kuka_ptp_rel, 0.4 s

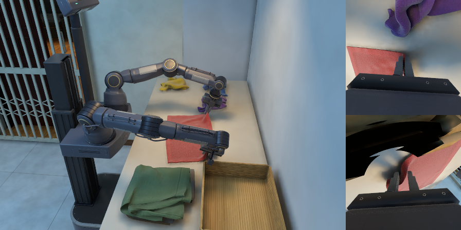R joints 18 77 35 33 -20 90 97, 621 -168 36, -25 56 -79, -95 1 31, 22. L joints 10 76 32 33 -53 97 102, 619 231 39, -30 7 -95, 95 0 -30, 3. Torso joints 484. Base. Camera 584 -1339 973, -10 85 -52, 99 11 -1

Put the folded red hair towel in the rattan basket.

R: PTP_REL {A1 -1.84, A2 0.90, A3 -0.31, A4 -8.79, A5 0.32, A6 6.97, A7 -1.55}
R: GRIP(29.7)
L: GRIP(0.0)
